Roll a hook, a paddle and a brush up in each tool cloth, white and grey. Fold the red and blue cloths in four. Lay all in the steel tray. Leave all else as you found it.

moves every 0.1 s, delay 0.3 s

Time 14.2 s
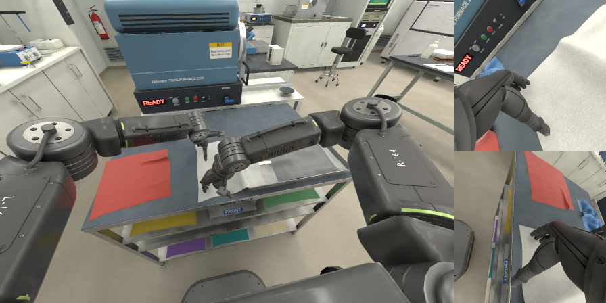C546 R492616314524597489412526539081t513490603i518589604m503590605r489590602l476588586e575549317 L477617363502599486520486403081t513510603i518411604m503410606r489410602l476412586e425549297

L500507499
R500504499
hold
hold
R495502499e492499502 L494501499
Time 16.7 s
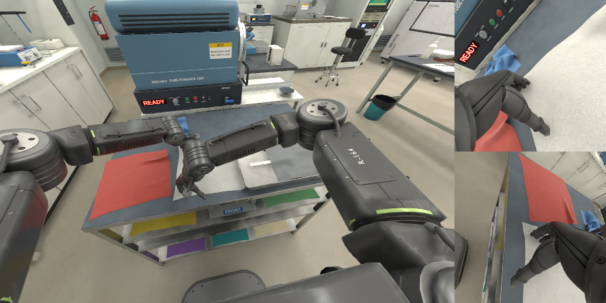C546 R470619315523597490412525539081t513490603i518589604m504593604r489590602l476588586e553552321 L455621365503599487519487403081t513510603i518411604m503410605r489410602l476412586e411551292

R482502499m502508499 L481501499e493498496
R486502499m502507499 L486500499
Rm502507499
Lm499500500
Rm503508498
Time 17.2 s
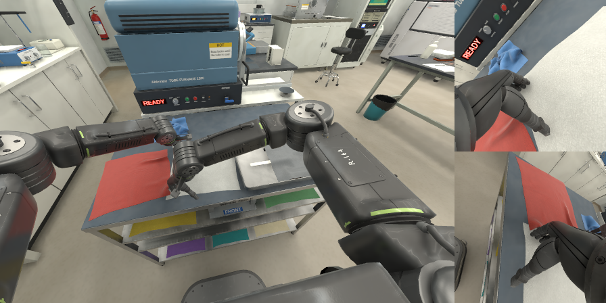C546 R463619315523597490412525539081t513490603i518589604m503592605r489590602l476588586e547553321 L448621365503599487520487403081t513510603i518411604m503410605r489410602l476412586e408550290

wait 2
R504488500 L501486500
R511475502 L503473500
R528470509500504500500m502504499 L505469499m500501500
R547473515502508501500m499494501e549483499 L506474497501500500500m501500500
R561479520503512502500m498492501e562484495 L505482496502500501500m501500500
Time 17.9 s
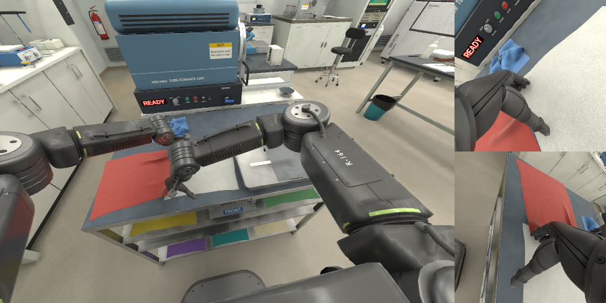C546 R462619315523597490412525539081t513490603i518589604m504593605r489590602l476588586e545553321 L447621365503599487520486403081t513510603i518411604m502410605r489410602l476412586e407550289

R567483523503514502500m498494501e568488491 L504486496m501500500
R569485524503515503500e570489485 L503489496502500501500
R570486524503515502500e569494481 L502489495502500500500
R570486524503515502500m500499500e568496476 L502489495502500500500
R570486524503515502500e567497471 L503488495502500500500
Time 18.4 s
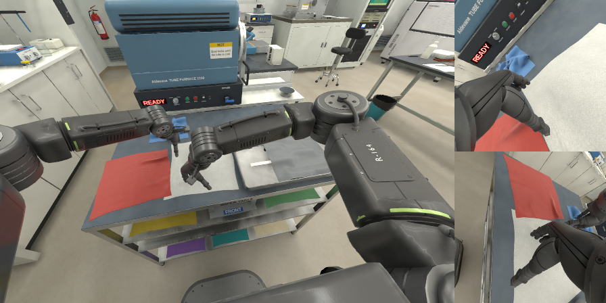C546 R475610320521597490415523547081t513489603i518589604m504591605r489590602l476588586e563546320 L448612364502599488520488403081t513510603i518411604m503410605r489410602l476412586e406545288

R570486524503515502500e563499467 L502489495502500500500
R569486524503515502500e561499463 L503489495502500501500
R569486524503515502500e554501461 L502489496502500501500
R569486523503515502500e551501458 L502489496503500501500
R569486524503516502500 L502489495
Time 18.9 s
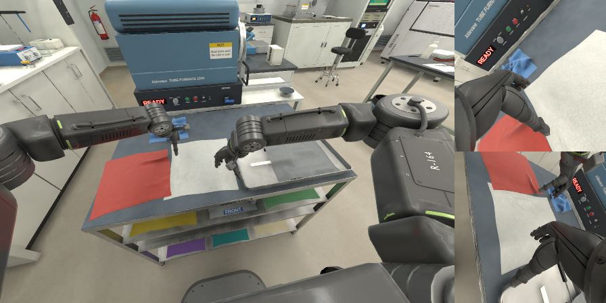C546 R504605330515598490426517565081t513490603i518589604m503590605r489590602l476588586e589545311 L449608363502600491520490403081t513510603i518411604m503410605r489410602l476412586e405543287

R569485523503516502500 L502489495502500500500
R569486524504515502500 L502490495502500500500
R569485524504515502500 L502490495502500500500
R569486524504515502500 L501489496502500500500
R568486523503515502500 L501489495502500501500
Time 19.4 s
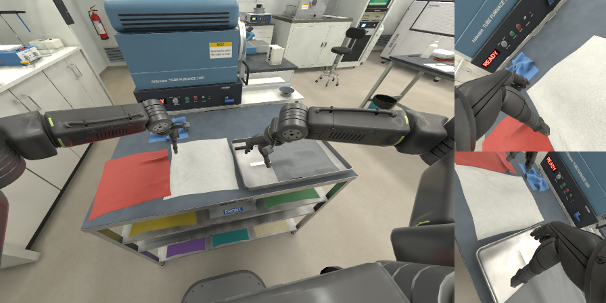C546 R530599340509599492440512579081t513490603i518589604m503590605r489590602l476588586e609545295 L450603362501600494520494402081t513510603i518411604m503410605r489410602l476412586e404541286

R568486523503515502500 L501489495502500501500e499493498
R568486523503515502500 L502490495502500501500e500491498
R569485524504515502500 L502489495502500500500
R568485524504516502500 L502489495503500500500
R568486523504516502500 L501489496
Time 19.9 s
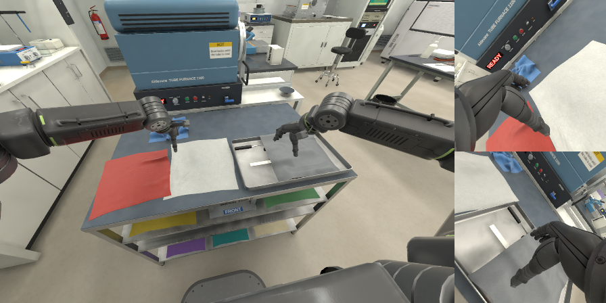C546 R556594349505600495456507590081t513490603i518589604m503590605r489590602l476588586e619549280 L450599360500600496520496402081t513510603i518411604m503410605r489410602l476412586e403539285

R565487522503515502500 L501490496502500500500
R548490516503511501500 L501492497
L500495497501500500500
R511496503
hold
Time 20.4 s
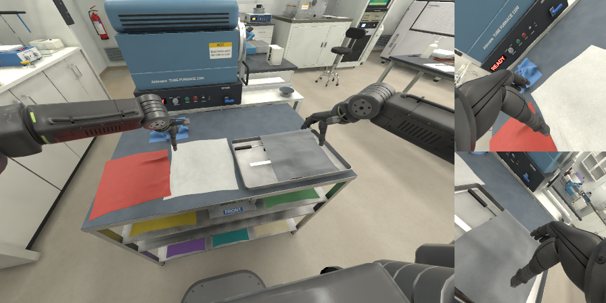C546 R581589359500600498475502597081t513490603i518589604m503590605r489590602l476588586e623550271 L451596359500600499520499402081t513510603i518411604m503410605r489410602l476412586e402536284

hold
hold
hold
hold
hold
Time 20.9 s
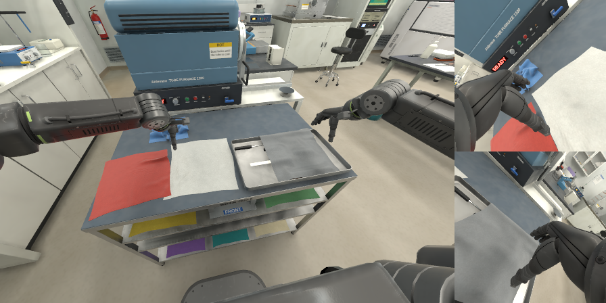C546 R589588361500600500480500598081t513490603i518589604m503590605r489590602l476588586e624551270 L451595359500600500520500402081t513510603i518411604m503410605r489410602l476412586e402536284

R498498498
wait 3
R504504510t500502501i500498501m500496500r500497500l500498501 L503501494t500498501i500502501m500503500r500503500l500502501
R508510522t500505502m500498501r500494500l500496502 L508503489t500495501m500502500r500506500l500504502
R512515533t500518504i500491503m500495501r500494500l500496502 L512504484t500482504i500509503m500505501r500506500l500504502
R514517537t500504501i500496501m500495500r500497500l500499501e486495530 L514505483t500496501i500504501m500504500r500503500l500501501
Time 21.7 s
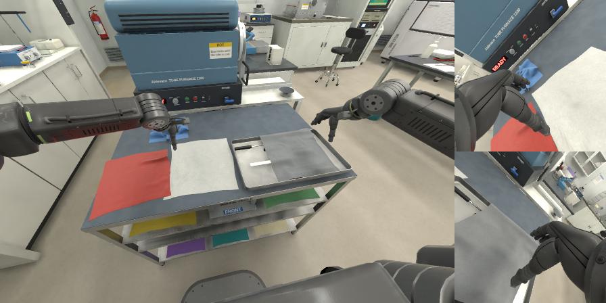C546 R588587361500600500480500598081t513490603i518589604m503589605r489590602l476588586e624551270 L451595359500600500520500402081t513510603i518411604m503410605r489410602l476412586e402536284

R515517539t500502500i500497500r500495500l500496502e484494532 L514504482t500499500i500503500m500505500r500505500l500504502
R515517539t500500498i500497499m500495499r500495500l500494503 L514504482t500500498i500503499m500506499r500505500l500506503
R515516539t500506499i500492499m500495500r500495500l501493503 L514504482t500494499i500508499m500505500r500505500l501507503
R515517539t500506499i500495500m500493500r500495500l500497501 L515504482t500493499i500505500m500507500r500505500l501507502
R515517539t500506499i500496500r500495500l500496501 L515505482t500493499i500504500r500505500l500504501
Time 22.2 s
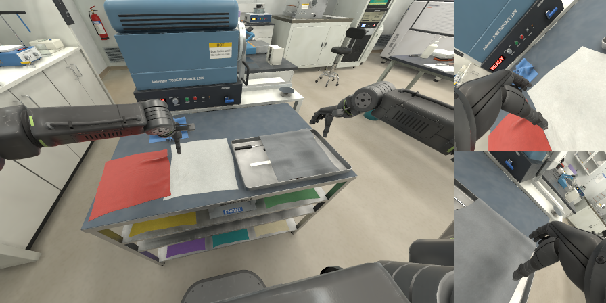C546 R593593374500600499480501598072t513498605i518582606m503582605r490581602l476582589e620549278 L456596353500600500520500402072t513503605i518418606m503417605r490419602l476418589e402536284

R514516537t500503500i500495500m500495500r500495500l500495501 L514504482t500497500i500505500m500505500r500505500l500504501
R510512527t500503500i500496500m500495500r500495500l500496501 L510503486t500498500i500504500m500505500r500505500
Rt500504500i500499500m500499500r500497500 Lt500496500i500501500m500501500l500501500
Rt500514499i500494500m500497500 Lt500486499i500505500m500503500
Rt499500500i500499500m500499500 Lt499500500i500501500m500502500
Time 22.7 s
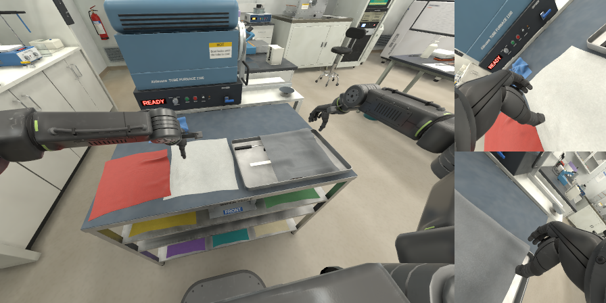C546 R599600389500600499480501598054t513507605i518573605m503574605r490573602l477574592e612549291 L462598347500600500520500402054t513493605i518427605m503426605r490426602l477427592e403536284

Rt500496500 Lt500504500
Li500499500
Rt500497500
hold
R498499499 B500499500
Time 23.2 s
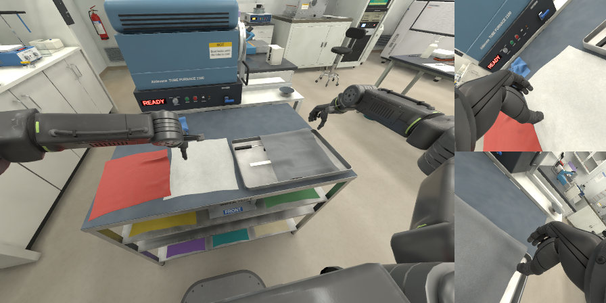C546 R600601391500600500480500598049t513510605i518570606m504571605r490571602l477573592e609550295 L463598346500600500520500402048t512490605i518429605m504429605r490429602l477427592e403536285

R497498498 B501498500
R497499498 B501497500
R496499497 B501497500
R495499496 B501496500
R494498495 B501495500
R493498495 B501495500
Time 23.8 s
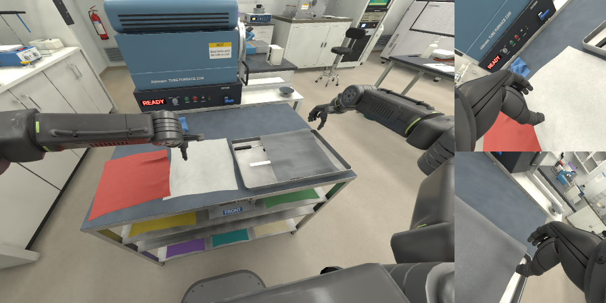C546 R600601391500600500480500598050t513508605i518571605m504571605r490571602l477573592e609550295 L463598346500600500520500402050t513492605i518429605m504429605r490429602l477427592e403536285

R493499496 B501494500
R492499495 B502493500
R490499495 B502492501
R491499494 B503492501
R489498494 B503492500
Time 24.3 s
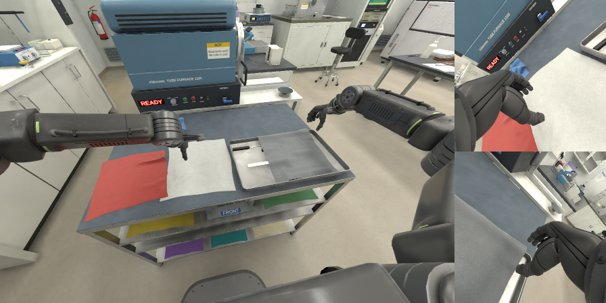C546 R598601390500600500480500598050t513508605i518571605m504571605r490571602l477573592e610550294 L463598346500600500520500402050t513492605i518429605m504429605r490429602l477427592e403536285

R488498493 B503491500
R487499493 B502490500
R487499492 L500499499 B502489500
R487499491 B503489500
R486499491 B503489500
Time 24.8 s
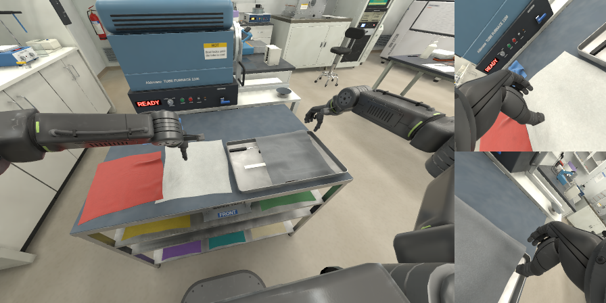C546 R595601389500600500480500598050t513508605i518571605m504571605r490571602l477573592e612550292 L463598346500600500520500402050t513492605i518429605m504429605r490429602l477427592e404536285

R484499492 B504488501
R484499491 B504487501
R483499490 B504486501
R484499490e501496498 B503486500
R483498490 B503486500
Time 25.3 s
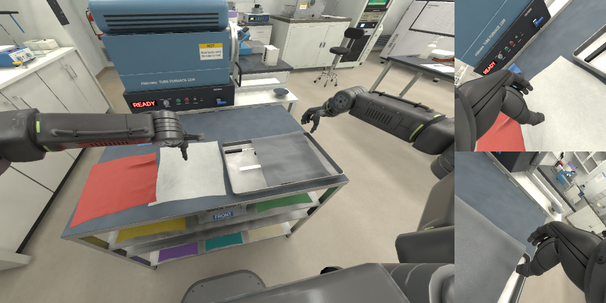C546 R589601386500600500480500598050t513508605i518571605m504571605r490571602l477573592e612550291 L463598346500600500520500402050t513492605i518429605m504429605r490429602l477427592e403536285

R482498490 B504486500
R481499490 B504485500
R480499490 B504484500
R481499489 B504484501
R481499488 B505484501
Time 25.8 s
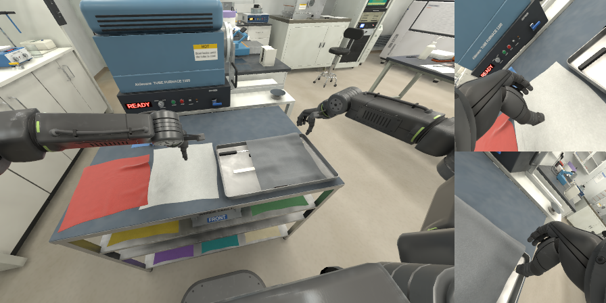C546 R583601383500600500480500598050t513508605i518571605m504571605r490571602l477573592e613549290 L463598346500600500520500402050t513492605i518429605m504429605r490429602l477427592e403536285

R479499488 B505484500
R478499488 B505483500
R479499488 B504483500
R479499488 B504483501
R479499488 B505483501
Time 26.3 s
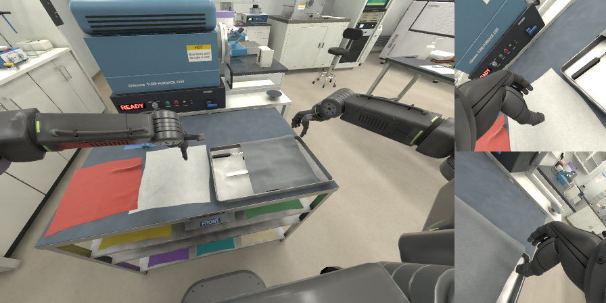C546 R577601379500600500480500598050t513508605i518571605m504571605r490571602l477573592e614548289 L463598346500600500520500402050t513492605i518429605m504429605r490429602l477427592e404536285

R478499488 B505482501
R477499488 B505482500
R478499488 B505482500
R478499487e496496505 B505482500
R477499487 B505482501
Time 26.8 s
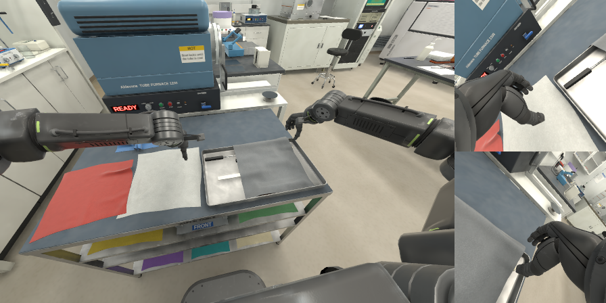C546 R568601375500600500480500598050t513508605i518571605m504571605r490571602l477573592e614548289 L463598346500600500520500402050t513492605i518429605m504429605r490429602l477427592e403536285

R477499488 B505482501
R478498488 B505482500
R478499488 B505482500
R478499487 B505482500
R478499487 B505482501
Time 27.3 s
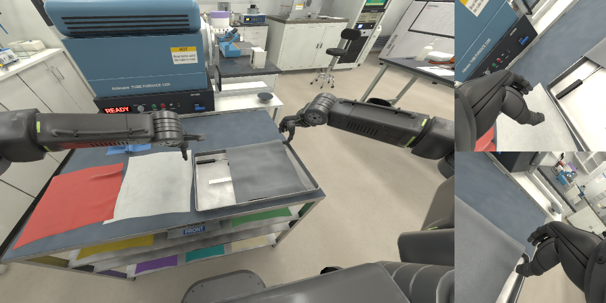C546 R560601371500600500480500598050t513508605i518571605m504571605r490571602l477573592e613548290 L463598346500600500520500402050t513492605i518429605m504429605r490429602l477427592e403536285

R477499488 B504482501
R478499488 B504483501
R478499488 B505483500
R479499488 B505483500
R479499489 B505483500
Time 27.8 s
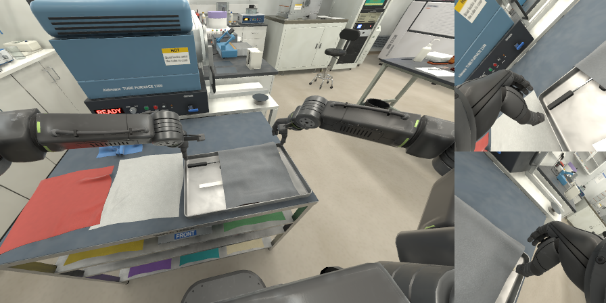C546 R553601367500600500480500598050t513508605i518571605m504571605r490571602l477573592e612547292 L463599346500600500520500402050t513492605i518429605m504429605r490429602l477427592e404536285

R480500489e493496508 B504483501
R480499488500501500500 B504484500
R480499488 B504484500
R480499489 B505484500
R480499490 L499500499 B504484501
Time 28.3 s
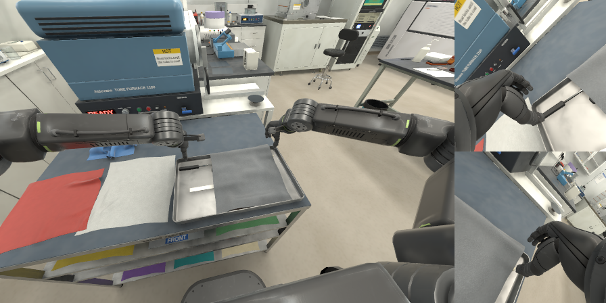C546 R545601363500600500480500598050t513508605i518571605m504571605r490571602l477573592e610547295 L463599346500600500520500402050t513492605i518429605m504429605r490429602l477427592e404536285

R481499490 B504485501
R482499489 B504486500
R482499489 B504486500
R482500490 B504487500
R483499491 B503487501
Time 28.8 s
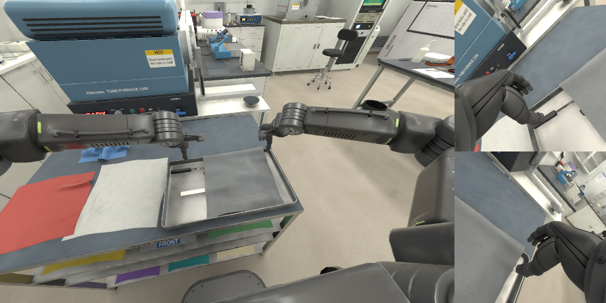C546 R537602359500600500481500598050t513508605i518571605m504571605r490571602l477573592e607546298 L463599346500600500520500402050t513492605i518429605m504429605r490429602l477427592e404536285

R484499491 B503487501
R485499491 B503488501
R486499491e492497507 B504489500
R486499493e492497507 B503489500
R486499493e491495507 B503489500
